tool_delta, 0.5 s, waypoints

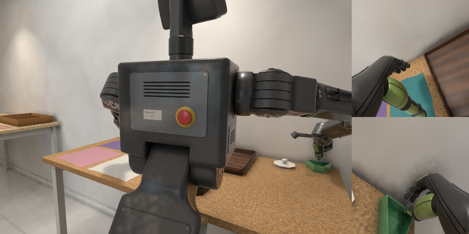R 686 326 961, 28 93 23, 49 -34 80, 6, tips 15 38 123, 23 59 125, 6 59 124, -10 40 65, -21 39 59. L 44 176 1124, 0 100 0, -40 0 -91, 96, tips 15 12 123, 21 -106 124, 4 -106 125, -13 -107 122, -28 -104 102. Base. Camera 386, 0 14 99, 100 -1 0

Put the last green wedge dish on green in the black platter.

R504491530502500500507t499495501i501502501m500501501r500500501l500500501 L500500500500500500500 B500500500
